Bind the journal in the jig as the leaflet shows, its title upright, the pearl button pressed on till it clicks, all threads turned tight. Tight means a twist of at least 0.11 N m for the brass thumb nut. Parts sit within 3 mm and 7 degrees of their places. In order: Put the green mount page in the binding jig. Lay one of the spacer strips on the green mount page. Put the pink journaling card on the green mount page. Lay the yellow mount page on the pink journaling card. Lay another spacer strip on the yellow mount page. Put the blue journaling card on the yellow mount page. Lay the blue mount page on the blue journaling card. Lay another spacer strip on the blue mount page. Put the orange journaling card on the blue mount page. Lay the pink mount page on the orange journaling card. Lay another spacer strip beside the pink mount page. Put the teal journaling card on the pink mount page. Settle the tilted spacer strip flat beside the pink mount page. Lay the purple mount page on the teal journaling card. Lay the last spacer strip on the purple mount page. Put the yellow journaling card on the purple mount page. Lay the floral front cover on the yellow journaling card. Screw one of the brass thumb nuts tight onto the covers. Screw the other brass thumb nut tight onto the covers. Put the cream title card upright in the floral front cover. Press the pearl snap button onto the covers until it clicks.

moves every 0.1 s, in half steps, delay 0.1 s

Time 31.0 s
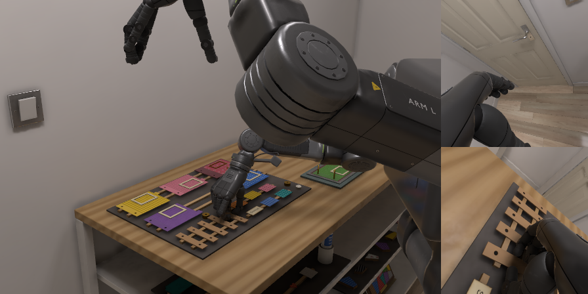C521 R506661529500600500436500423008t517529606i518560607m506544571r490540563l479539557e595617548 L482531424500600500600500492096t515512623i521394624m504394625r487393622l472396602e519528359

R501490498i500495499m500500497r500500497
R501482498i501495498m500500497r500500497l500500498
R501476498m500500497r500501497l500501498
R501466498m500500497
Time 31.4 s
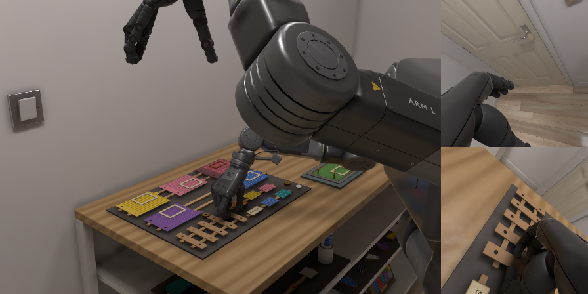C521 R506658529500600500436500423008t518530607i518560608m506544567r491540559l479539554e595616549 L482531424500600500600500492096t515512623i521394624m504394625r487393622l472396602e519528359

R501462498
R501474498m500501498r499501499l500501499
R501490496
hold
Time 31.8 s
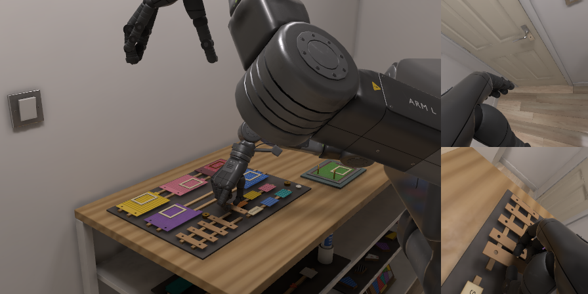C521 R506653529500600500436500423008t518530607i518560608m506545564r490541558l479541553e595615550 L482531424500600500600500492096t515512623i521394624m504394625r487393622l472396602e519528358

hold
R513490509
R527480524
R550468543
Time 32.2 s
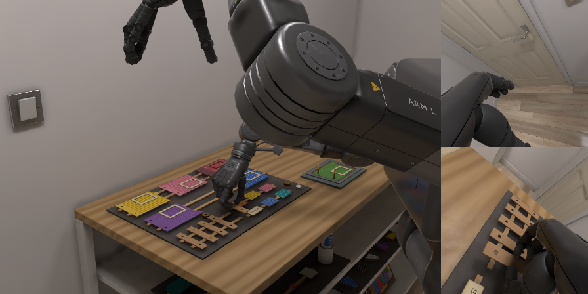C521 R508652532500600500436500423008t518530607i518560608m506545564r490541558l478541553e597614552 L481531424500600500600500492096t515512623i521394624m504394625r487393622l472396602e519528358

R569460558500502500500
R581466568e576470519
R586478572
R589490575
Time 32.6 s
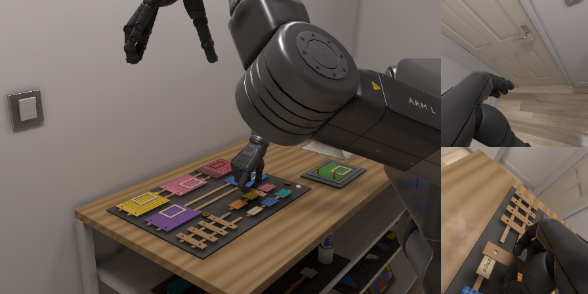C521 R524645545500600500435499424008t518530607i518560608m506545564r490541558l478541553e612608556 L482531424500600500600500492096t515512623i521394624m504394625r487393622l472396602e519528358

R590496576501502498500
R589500578
R589500578500502497500
R587500576
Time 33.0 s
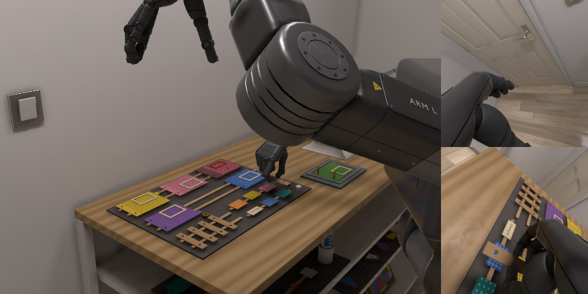C521 R544645564500600500434500425008t518530607i518560608m506545564r490541558l478541553e626605554 L482531424500600500600500492096t515512623i521394624m504394625r487393622l472396602e519528358

R587500576500502497500
R587500576
R590502576
R589506575501502498500
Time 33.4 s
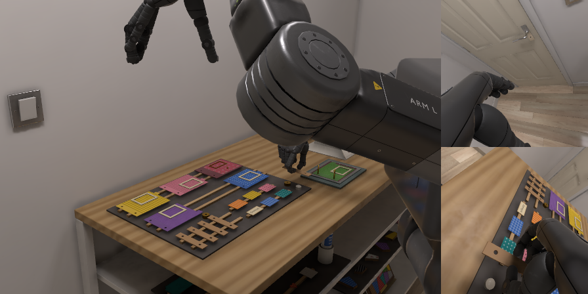C521 R560645578500600500434500425008t518530607i518560608m506545564r490541558l478541553e633602552 L482531424500600500600500492096t515512623i521394624m504394625r487393622l472396602e519528358

R587510576
R584516574500502497500
R578522568
R562520551
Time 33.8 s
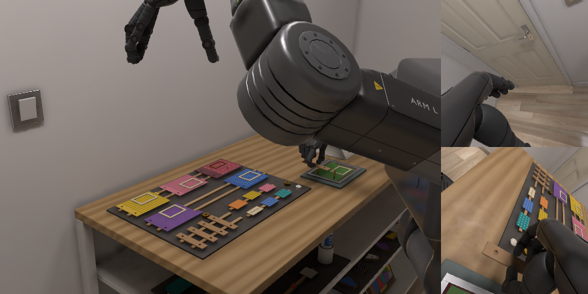C521 R578648594500600499433500426008t518530607i518560608m506545564r490541558l478541553e635599553 L482531424500600500600500492096t515512623i521394624m504394625r487393622l472396602e519528358

R542514534
R521506516
hold
hold
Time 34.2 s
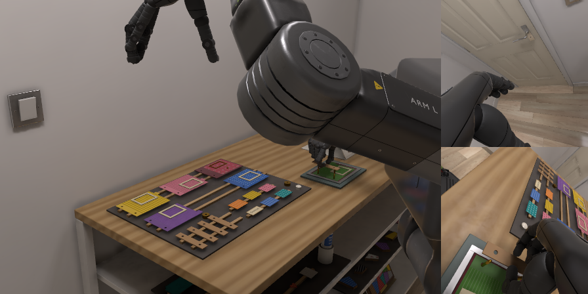C521 R584650599501600499433500426008t518530607i518560608m506545564r490541558l478541553e635598554 L482531424500600500600500492096t515512623i521394624m504394625r487393622l472396602e519528358

hold
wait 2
R497498497
R496498499
hold
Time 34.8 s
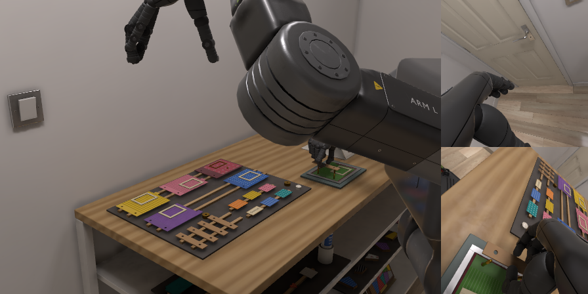C521 R583650599501600500433500426008t518530607i518560608m506545564r490541558l478541553e635598555 L482531424500600500600500492096t515512623i521394624m504394625r487393622l472396602e519528358

R498498499
hold
hold
R506502505500502500500
R511504512
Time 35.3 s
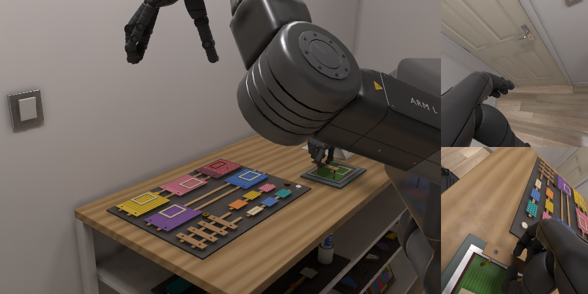C521 R584651599501600500432500426008t518530607i518560608m506545564r490541558l478541553e634598555 L482531424500600500600500492096t515512623i521394624m504394625r487393622l472396602e519528358

R509504511500502500500
R503502503t499502499i501494497r500501499
hold
hold
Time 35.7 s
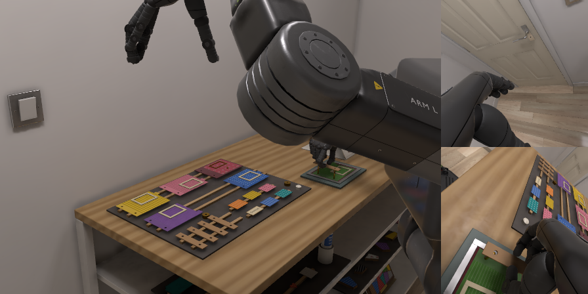C521 R585652601501600499432500427008t517529608i518560608m506545564r490542557l478541553e634597555 L482531424500600500600500492096t515512623i521394624m504394625r487393622l472396602e519528358

R498498499
hold
hold
R500500497497502497500
R498502499494502498500
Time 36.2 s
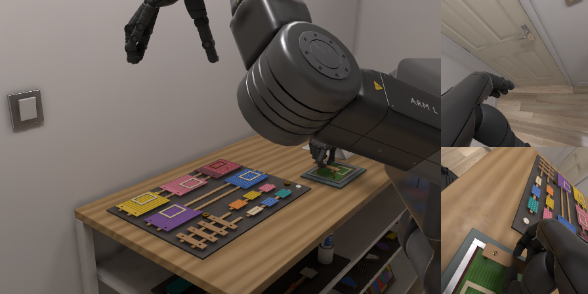C521 R585652601502600499431500427008t517529608i518560608m506545564r490542557l479541553e633597555 L482531424500600500600500492096t515512623i521394624m504394625r487393622l472396602e519528358

R498504499496502499500
R498506499
R500512497
R500518497
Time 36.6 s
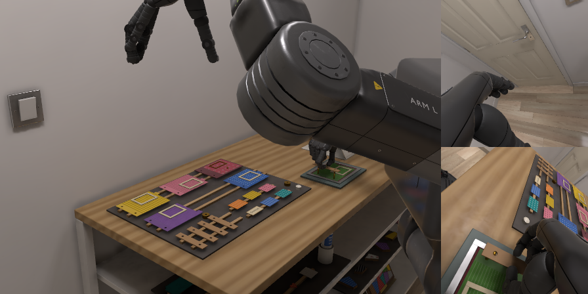C521 R585654601502600497431499428008t517529608i518560608m506545564r490542557l479541553e632598556 L482531424500600500600500492096t515512623i521394624m504394625r487393622l472396602e519528358

R500520497
R498518499t500501499i501496498
R498510499i500499499
Rt500499500i500501500
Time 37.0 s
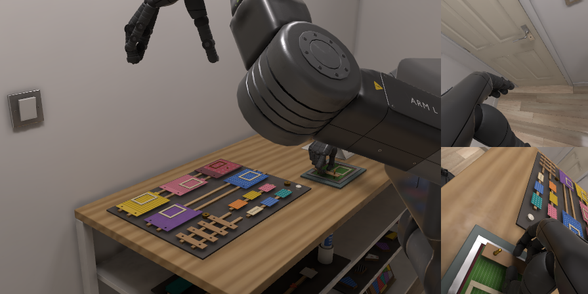C521 R585658601502600496431499428008t517529608i518560608m506545564r490542557l479541553e631599556 L482531424500600500600500492096t515512623i521394624m504394625r487393622l472396602e519528358

Rt500498500i500502500
Rt500497500i500502500
Rt500495500i499507500m500499504r500499502l500500502
Rt500498499m500500506r500499504
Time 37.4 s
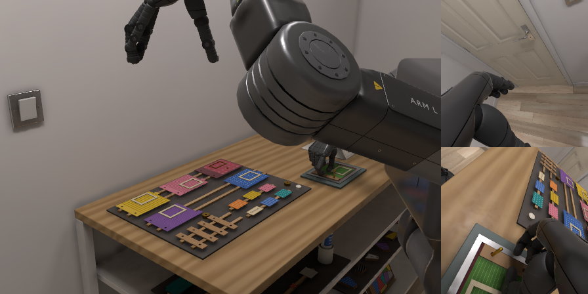C521 R585658601502600497431499428012t517527608i518562608m506545564r490542557l478541553e631599556 L482531424500600500600500492096t515512623i521394624m504394625r487393622l472396602e519528358

Ri499505500m500500506l501497503
R500494497m500500505l501498503
R500482497m500499504r500500502l501499503
R498466499r500500502l500500502
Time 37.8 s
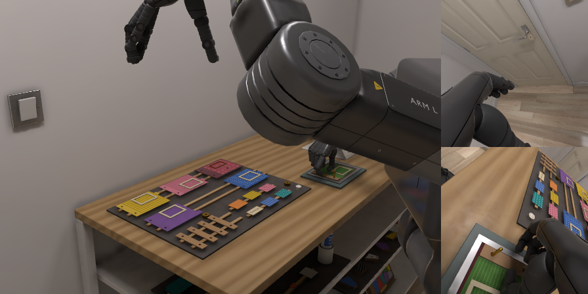C521 R585658601502600497431499428016t517525607i517568608m506544572r490541561l479539556e631599556 L482531424500600500600500492096t515512623i521394624m504394625r487393622l472396602e519528358

R498458499r500500502l500500502
R500460497r500500502
R500474497r500500502l500500501
Rl500500501
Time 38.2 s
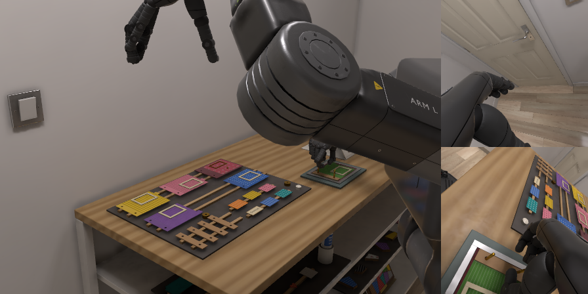C521 R585650601502600497431499428016t517525607i517568608m506543574r490541564l478539559e633597556 L482531424500600500600500492096t515512623i521394624m504394625r487393622l472396602e519528358

Rr500499501
Rr500499501
R497498497t500498500i500503500
R493496496500506500500t499494500i499506500
R485492492500512500500
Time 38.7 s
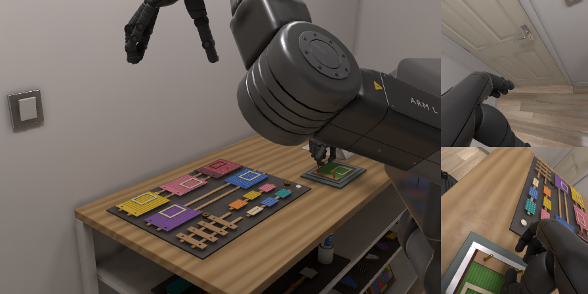C521 R585650601502600497430499428018t517524607i517570608m506543574r490540566l478539559e633597556 L482531424500600500600500492096t515512623i521394624m504394625r487393622l472396602e519528358

R475490486501522498500e513508488
R463486481503532500500e519514482
R457486479502538501500
R456486480502538501500
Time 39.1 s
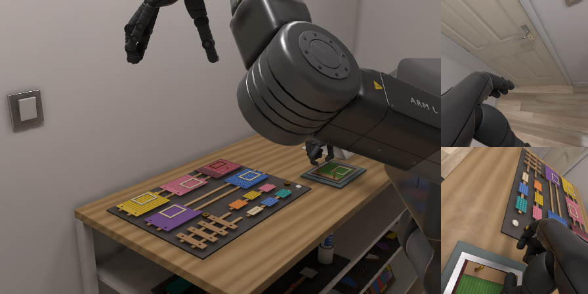C521 R579648598502600497419500442024t516520607i516574608m506543574r490540566l478539559e637600552 L482531424500600500600500492096t515512623i521394624m504394625r487393622l472396602e519528358

R456486480502538501500
R457486479502538501500
R456490480502538501500
R455494479502538501500
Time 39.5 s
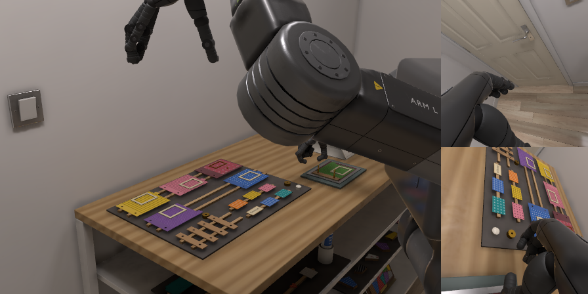C521 R570645594501600498406500467024t516520607i516574608m506543574r490540566l478539559e639605547 L482531424500600500600500492096t515512623i521394624m504394625r487393622l472396602e519528358

R456498477500538500500
R456498477500538500500
R455498479502540501500
R455498479502540501500
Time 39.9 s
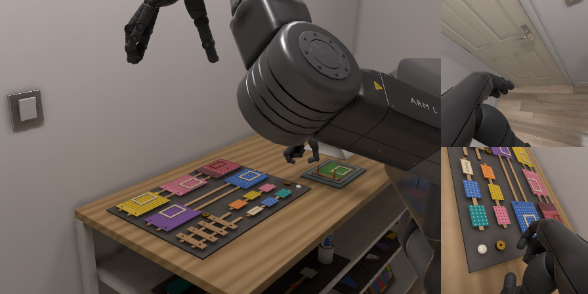C521 R561645590500600498400500494024t516520607i516574608m506543574r490540566l478539559e639609543 L482531424500600500600500492096t515512623i521394624m504394625r487393622l472396602e519528358

R453498478502538501500
R455500479502538501500
R455506479503540500500
R456514477501540498500
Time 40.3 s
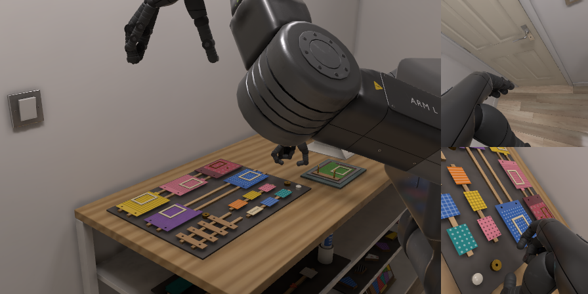C521 R551646586499600499402500522024t516520607i516574608m506543574r490540566l478539559e637613540 L482531424500600500600500492096t515512623i521394624m504394625r487393622l472396602e519528358

R456520477500538500500
R456524480500538500500
R456524480501538498500
R459522480501536498500
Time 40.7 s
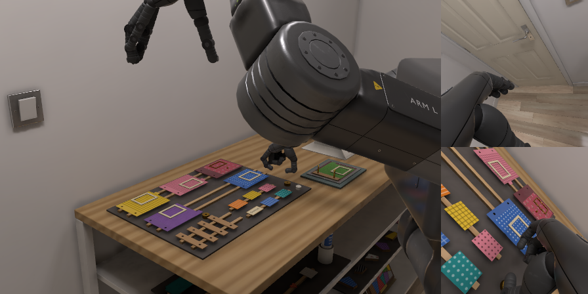C521 R541651581500600499414501552024t516520607i516574608m506543574r490540566l478539559e630620536 L482531424500600500600500492096t515512623i521394624m504394625r487393622l472396602e519528358

R469514484503526500500
R481508489502518501500
R491502495
R497500497
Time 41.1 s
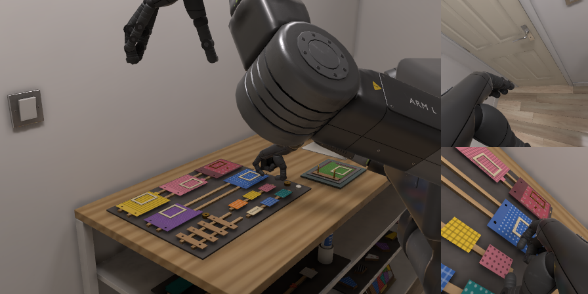C521 R536654579500600500423500563024t516520607i516574608m506543574r490540566l478539559e625624533 L482531424500600500600500492096t515512623i521394624m504394625r487393622l472396602e519528358

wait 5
R501496498
hold
hold
R500498497
hold
R498502496
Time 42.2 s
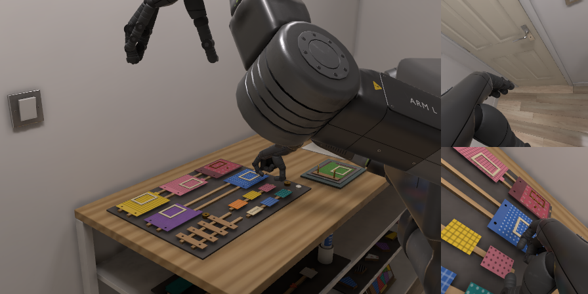C521 R536654579500600500422500563024t516520607i516574608m506543574r490540566l478539559e625624533 L482531424500600500600500492096t515512623i521394624m504394625r487393622l472396602e519528358

R495510490
R495518488501502498500
R496524486
R498526490
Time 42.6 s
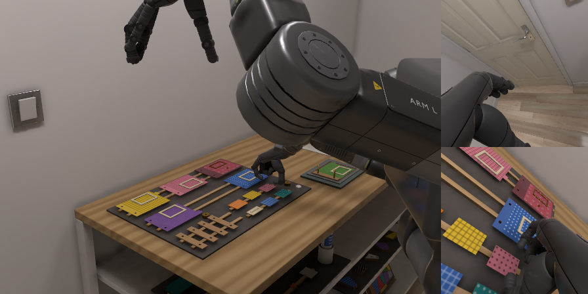C521 R535657577500600500423500564024t516520607i516574608m506543574r490540566l478539559e624626531 L482531424500600500600500492096t515512623i521394624m504394625r487393622l472396602e519528358

R498524493
R500514497
R500506500
R500500500
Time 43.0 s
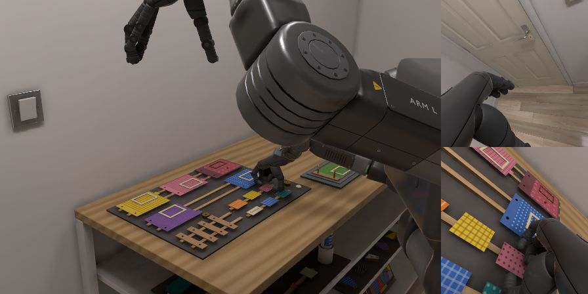C521 R535661577500600500423500564024t516520607i516574608m506543574r490540566l478539559e624626530 L482531424500600500600500492096t515512623i521394624m504394625r487393622l472396602e519528358

hold
Rt501506500i501494500
Rt501512500i501489500
Rt500502499i500498499
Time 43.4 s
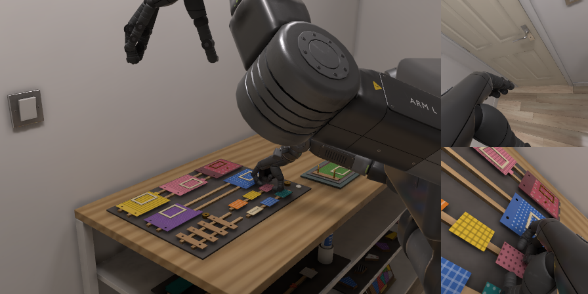C521 R535661577500600500423500564018t517524607i517570608m506543574r490540566l478539559e624627530 L482531424500600500600500492096t515512623i521394624m504394625r487393622l472396602e519528358

Rt500503498i500498498m500500497r500500497l501501498
R500498497t500502498
R500494497t500503499i500497499m500500497r500500497l501501497
R498488499t501504499m500500497r500500497
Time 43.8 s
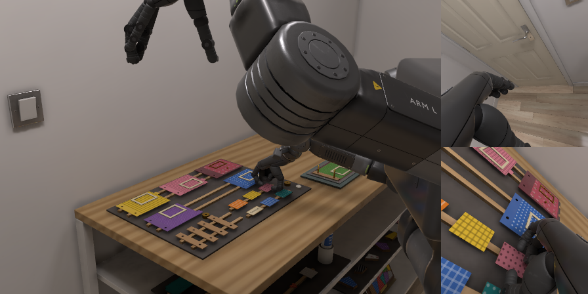C521 R535661577500600500423500564018t517524606i517570607m506543570r490540563l479540557e624626530 L482531424500600500600500492096t515512623i521394624m504394625r487393622l472396602e519528358

R500480500i501496499m500500497r500500497l500500498
R500470500m500500497r500500497l500500498
R501462498m500500497l500500498
R500468497
